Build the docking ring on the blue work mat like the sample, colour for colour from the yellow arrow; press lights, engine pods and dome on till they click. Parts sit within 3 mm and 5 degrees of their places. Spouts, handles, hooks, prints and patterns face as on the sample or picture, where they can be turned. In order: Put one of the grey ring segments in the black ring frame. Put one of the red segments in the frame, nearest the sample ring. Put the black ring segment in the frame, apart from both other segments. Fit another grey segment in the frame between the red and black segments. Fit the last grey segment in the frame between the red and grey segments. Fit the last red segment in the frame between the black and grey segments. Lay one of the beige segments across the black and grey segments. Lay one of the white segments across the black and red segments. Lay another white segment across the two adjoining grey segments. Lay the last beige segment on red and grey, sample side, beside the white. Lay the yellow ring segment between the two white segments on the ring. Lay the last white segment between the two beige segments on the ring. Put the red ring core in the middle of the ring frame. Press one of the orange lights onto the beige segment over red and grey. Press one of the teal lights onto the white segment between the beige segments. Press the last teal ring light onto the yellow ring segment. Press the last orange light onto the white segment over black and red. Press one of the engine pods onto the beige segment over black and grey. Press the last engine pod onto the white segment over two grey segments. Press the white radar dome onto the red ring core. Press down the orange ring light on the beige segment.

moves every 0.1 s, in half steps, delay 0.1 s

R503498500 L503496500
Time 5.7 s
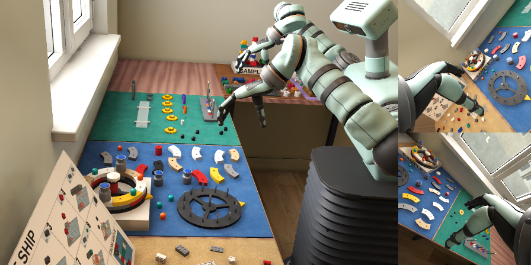C526 R555595566500600500400500506081t513490603i518589604m503590605e591559639 L537597466500600500600500494081t513510603i518411604m503410605e602580409

B504498497
B513492489
B525483480
B536476472
B543471465
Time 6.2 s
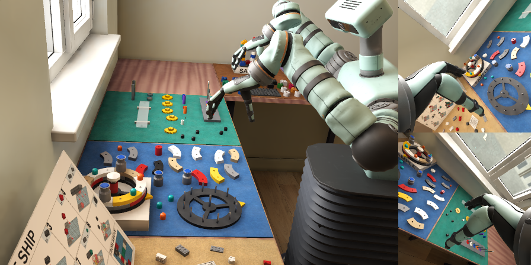C526 R551594575500600501401500510081t513490603i518589604m503590605e589559645 L527596476500600501599500490081t513510603i518411604m503410605e592581416

R496500508 B547469462
B547469462
B542471465
B535476471
L510494497 B525483479
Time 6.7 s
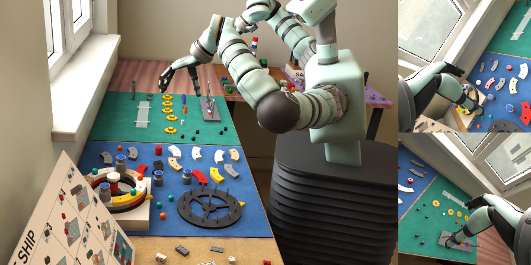C526 R533595611500600500403501524081t513490603i518589604m503590605e583559673 L497597516501600500597499476081t513510603i518411604m503410605e554580445

B513492489
hold
hold
hold
R498500504
